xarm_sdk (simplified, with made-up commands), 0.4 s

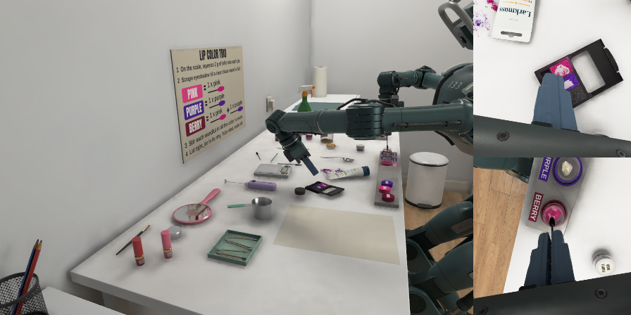R 281 -230 99, -8 14 -99, 87 50 0, 2. L 494 156 55, -52 -23 -82, -40 92 0, 0. Base. Camera 296 1169 458, 40 -86 -32, -91 -41 -5
right.set_servo_cartesian([280.5, -229.8, 99.0, -179.9, -9.1, 119.7])
right.set_gripper_position(15)
left.set_servo_cartesian([493.6, 155.5, 54.5, 179.9, -34.6, -156.3])
left.set_gripper_position(0)
base.move(0.0, 0.0, 0.0)

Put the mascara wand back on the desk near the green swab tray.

right.set_servo_cartesian([282.6, -223.9, 121.2, -179.9, -9.2, 119.1])
right.set_gripper_position(0)
left.set_servo_cartesian([489.4, 159.1, 70.7, 180.0, -35.3, -153.2])
left.set_gripper_position(201)
base.move(-0.2, 0.1, 0.0)
